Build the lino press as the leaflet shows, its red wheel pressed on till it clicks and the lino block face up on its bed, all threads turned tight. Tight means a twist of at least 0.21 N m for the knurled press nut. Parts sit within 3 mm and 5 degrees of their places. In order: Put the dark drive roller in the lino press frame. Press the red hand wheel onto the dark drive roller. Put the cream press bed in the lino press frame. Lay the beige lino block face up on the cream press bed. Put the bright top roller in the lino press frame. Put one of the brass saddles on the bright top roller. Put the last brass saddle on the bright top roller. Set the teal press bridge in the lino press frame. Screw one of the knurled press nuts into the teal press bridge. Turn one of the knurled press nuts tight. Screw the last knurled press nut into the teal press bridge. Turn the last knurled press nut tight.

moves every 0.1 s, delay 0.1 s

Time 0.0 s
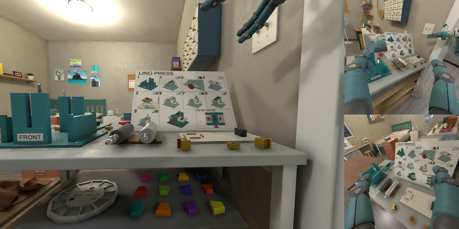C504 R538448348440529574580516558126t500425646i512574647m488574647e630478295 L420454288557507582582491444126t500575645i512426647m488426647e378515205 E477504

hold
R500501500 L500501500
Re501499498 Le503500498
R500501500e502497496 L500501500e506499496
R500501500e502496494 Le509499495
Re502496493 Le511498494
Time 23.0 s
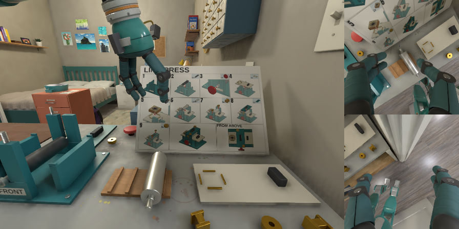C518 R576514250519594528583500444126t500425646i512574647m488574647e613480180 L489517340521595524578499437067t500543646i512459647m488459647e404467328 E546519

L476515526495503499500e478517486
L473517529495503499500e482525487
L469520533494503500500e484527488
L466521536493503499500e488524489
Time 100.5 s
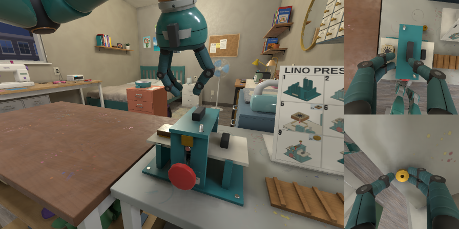C518 R620561265500600500581500558026t500477645i512520647m488521647e608498191 L511512337515591539593501463026t500522646i512479647m488479647e434472341 E546519

Rt500499500i500494500m500499500
Rt500499500i500497500
Rt500515495i500490496m500488496
Rt500529487i500482491m500478491
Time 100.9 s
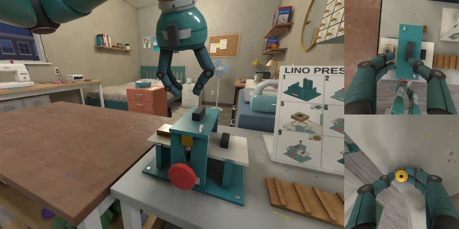C518 R620561265500600500581500558023t500477646i512515647m488519647e608498191 L511512337515591539593501463026t500522646i512479647m488479647e434472341 E546519

Rt500526488i500483492m500480492
Ri500483492m500480491
Rt500525487i500481491m500478490
Rt500526488i500479491m500477490
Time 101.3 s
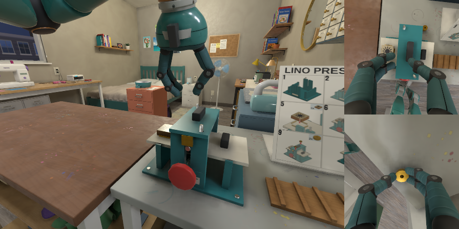C518 R620561265500600500581500558018t500481645i512515646m488517647e608498191 L511512337515591539593501463026t500522646i512479647m488479647e434472341 E546519

R500497500t500526487i500479490
R500492500t500527487i500478490m500476489
R500482500501499500500t500528486
R500473499502499500500i500477489m500475488
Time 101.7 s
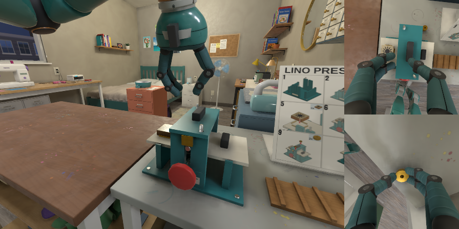C518 R620559265500600500581500558017t500481645i512515646m488517647e608497191 L511512337515591539593501463026t500522646i512479647m488479647e434472341 E546519

R500463499502499500500t500529485m500474488
R500455499502499500500t500530484i500475488m500473487e505484495
R499449499502499501500t500533481i500473486m500470485
R499447498
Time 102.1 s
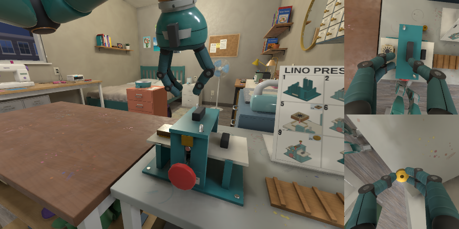C518 R620544265500600503580498559017t500481645i512515646m488517647e610491189 L511512337515591539593501463026t500522646i512479647m488479647e434472341 E546519

R499447499499501500500
R500450499498502500500e503465506
R500457499497502500500e503460505
R500465499497502500500e501467505
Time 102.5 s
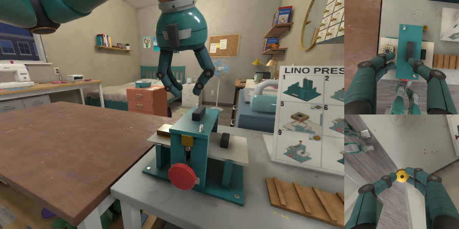C518 R620519264500600503581498558017t500482644i512515646m488517647e612475190 L511512337515591539593501463026t500522646i512479647m488479647e434472341 E546519

R500478499e500480505
R500485500499501500500e499486502
R500494500
hold
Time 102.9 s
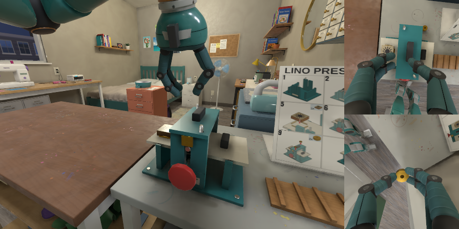C518 R620511264500600500582500557017t500482644i512515646m488517647e612469191 L511512337515591539593501463026t500522646i512479647m488479647e434472341 E546519

hold
hold
hold
B500499504
B501498512
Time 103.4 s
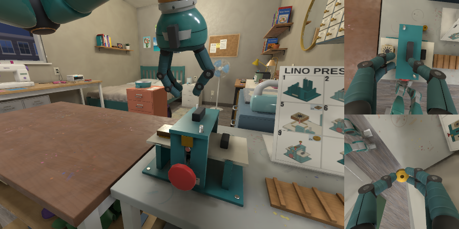C518 R620510264500600500582500557017t500482644i512515646m488517647e612468191 L511512337515591539593501463026t500522646i512479647m488479647e434472341 E546519

B502496522
B502495531
B503493539
B503492547
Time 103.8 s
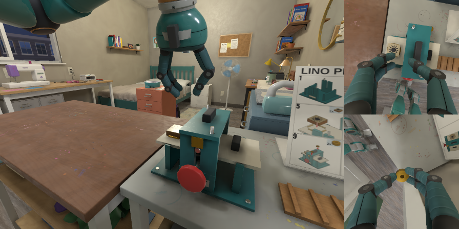C518 R620510264500600500582500557017t500482644i512515646m488517647e612468189 L511512337515591539593501463026t500522646i512479647m488479647e435472342 E546519

B504491554
B504490561
B505489566
B505488571
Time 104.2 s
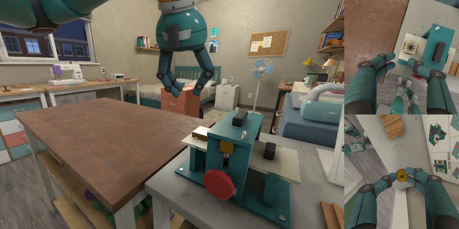C518 R620510264500600500582500557017t500482644i512515646m488517647e611468188 L511512337515591539593501463026t500522646i512479647m488479647e436472342 E546519

B506487575
B506487579
B506486581
B506486582
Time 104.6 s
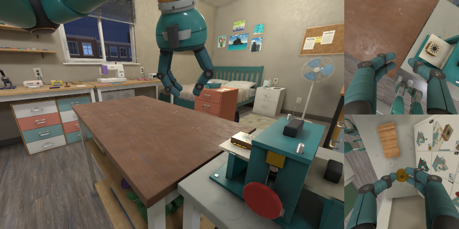C518 R620510264500600500582500557017t500482644i512515646m488517647e611468188 L511512337515591539593501463026t500522646i512479647m488479647e437472343 E546519

B507486582
B507487582
B506487580
B505487576
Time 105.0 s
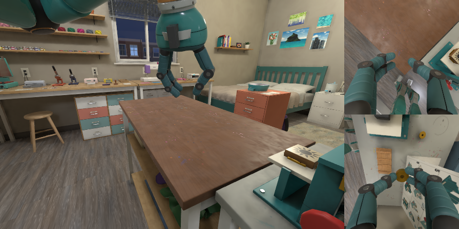C518 R620510264500600500582500557017t500482644i512515646m488517647e612468191 L511512337515591539593501463026t500522646i512479647m488479647e433472341 E546519

B505488572
B505489568
B505490562
B504490555
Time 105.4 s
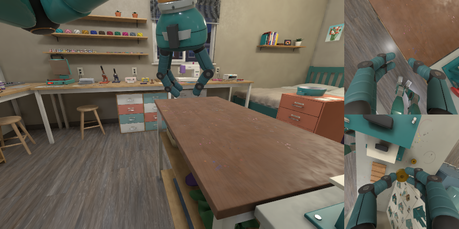C518 R620510264500600500582500557017t500482644i512515646m488517647e611468189 L511512337515591539593501463026t500522646i512479647m488479647e436472342 E546519

B503491549
B503493542
B503495533
B502496524
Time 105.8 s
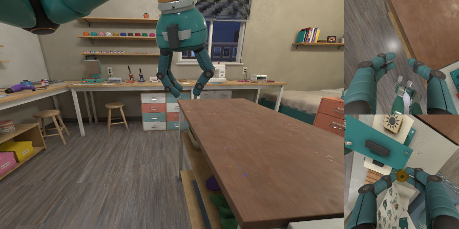C518 R620510264500600500582500557017t500482644i512515646m488517647e612468191 L511512337515591539593501463026t500522646i512479647m488479647e434472341 E546519

B501497515
B500499507
hold
hold
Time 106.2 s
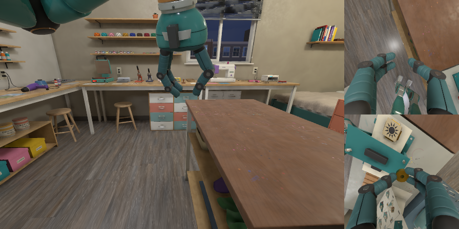C518 R620510264500600500582500557017t500482644i512515646m488517647e612468191 L511512337515591539593501463026t500522646i512479647m488479647e434472341 E546519

hold
hold
hold
hold
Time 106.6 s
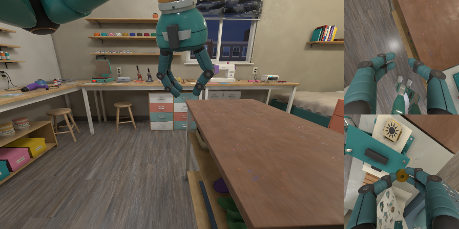C518 R620510264500600500582500557017t500482644i512515646m488517647e612468191 L511512337515591539593501463026t500522646i512479647m488479647e434472341 E546519

hold
E495500
E477500
E448500
E415500
E385500
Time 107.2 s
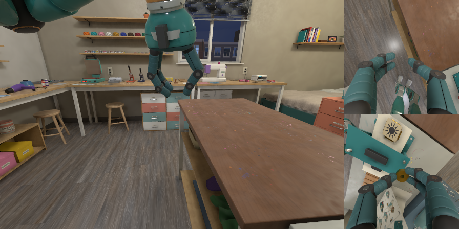C518 R617510273500600500577500564017t500482644i512515646m488517647e615468200 L502512337512591540596501471026t500522646i512479647m488479647e425472335 E541519

E363500
E350500
Rt500532482i500472485m500470484 E346500
E354500
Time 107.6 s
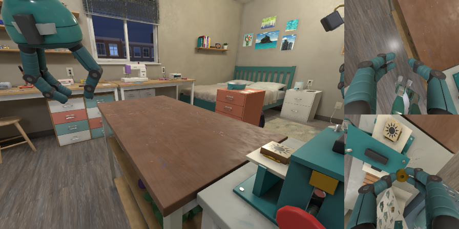C518 R579510325500600500533500594017t500482644i512515646m488517647e615468262 L448512322489591540597501524026t500522646i512479647m488479647e383472279 E510519

E371500
E398500
E432500
hold
